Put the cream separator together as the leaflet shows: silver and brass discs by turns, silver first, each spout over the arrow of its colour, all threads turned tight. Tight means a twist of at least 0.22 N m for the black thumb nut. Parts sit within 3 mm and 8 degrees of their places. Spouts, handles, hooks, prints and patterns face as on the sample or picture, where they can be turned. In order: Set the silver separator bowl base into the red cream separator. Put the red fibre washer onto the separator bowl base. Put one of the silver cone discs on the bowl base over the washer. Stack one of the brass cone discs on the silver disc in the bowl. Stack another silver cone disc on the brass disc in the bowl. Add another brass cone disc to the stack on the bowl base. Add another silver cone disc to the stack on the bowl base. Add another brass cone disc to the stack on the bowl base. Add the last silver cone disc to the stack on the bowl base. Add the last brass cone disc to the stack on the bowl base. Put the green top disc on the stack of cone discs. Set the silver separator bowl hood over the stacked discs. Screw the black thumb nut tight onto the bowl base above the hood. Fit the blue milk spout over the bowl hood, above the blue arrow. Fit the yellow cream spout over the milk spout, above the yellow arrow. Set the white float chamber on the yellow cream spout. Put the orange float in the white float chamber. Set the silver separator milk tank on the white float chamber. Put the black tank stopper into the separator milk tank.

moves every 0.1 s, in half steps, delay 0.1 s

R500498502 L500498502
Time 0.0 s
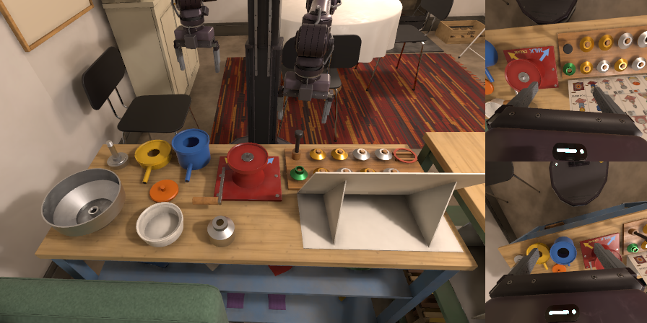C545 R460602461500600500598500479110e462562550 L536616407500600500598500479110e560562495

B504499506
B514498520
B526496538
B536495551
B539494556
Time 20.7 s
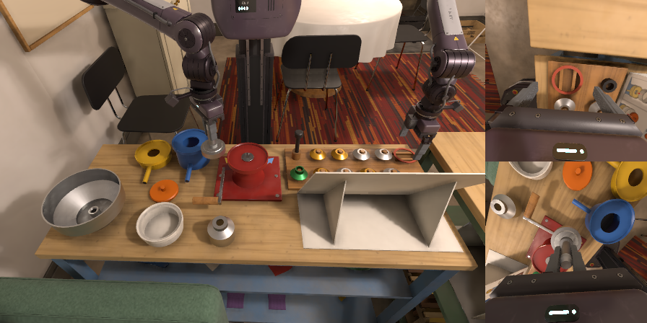C545 R474628405500600500446500584019e411531436 L635660423500600500496500400110e636548485

R590492501500508500500e584490466
R574496500500506498500e569502476
R546506502500504498500
R522514501
R506510502
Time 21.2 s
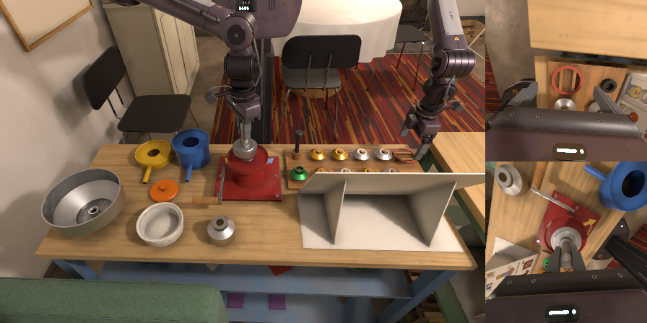C545 R496628405500600500452500587019e431530428 L635660423500600500496500400110e636548485

hold
hold
R498496502
hold
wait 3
R496496502
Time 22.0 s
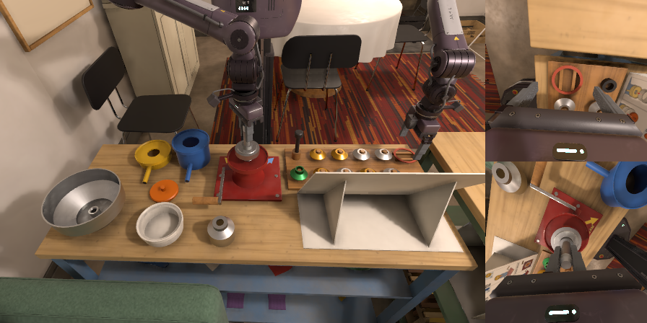C545 R497630405500600500452500587019e432531427 L635660423500600500496500400110e636548485

hold
R496496502
hold
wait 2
R498504502
R500514504
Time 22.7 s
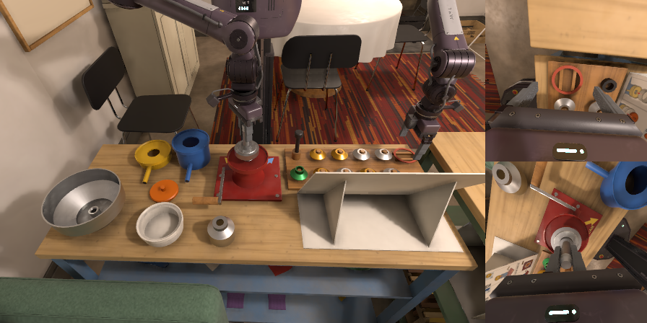C545 R497629405500600500452500588019e432531427 L635660423500600500496500400110e636548485

R500516504498498500500
R500510502498492500500
R496506502500486502500
R496506502500478502500
R496504502500474500500
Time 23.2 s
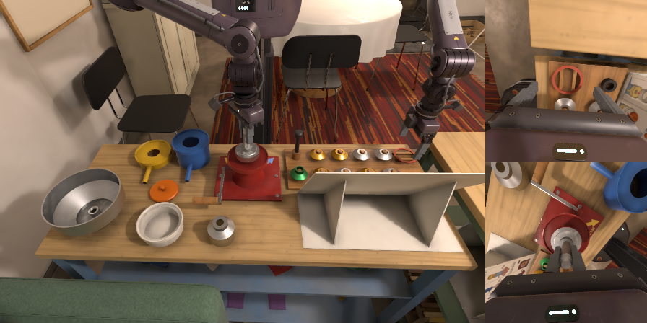C545 R497632405500600500445500583019e433533427 L635660424500600500496500400110e636548485

R496504502498474500500
R496504502498474500500
R496504502500474500500
R496504502500478502500
R496504502500484502500
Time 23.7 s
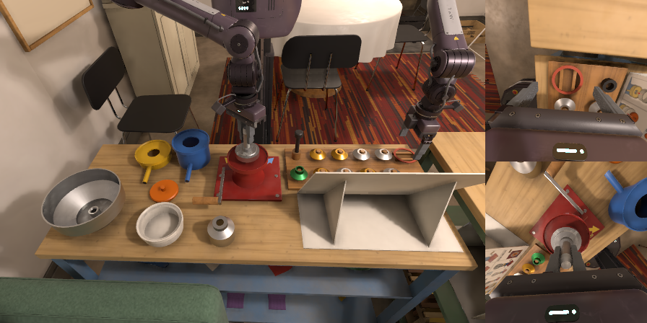C545 R497632405501600500426501568019e433531427 L635660424500600500496500400110e636548485

R498498502500500500500
hold
hold
hold
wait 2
R498498502500496500500
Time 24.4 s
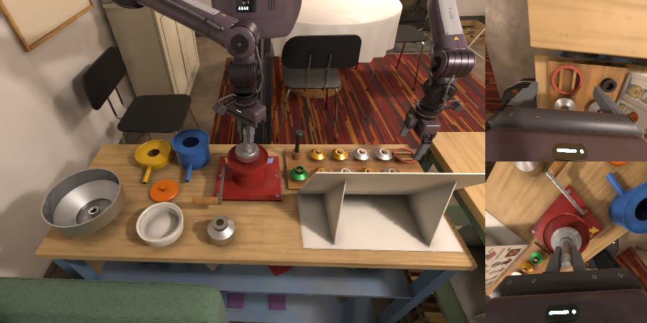C545 R497632405501600500425500566019e433531427 L635660423500600500496500400110e636548485

R498502502500490500500
R498502502500484500500
R498504502498478500500
R498504502500476500500
R498504502500474500500
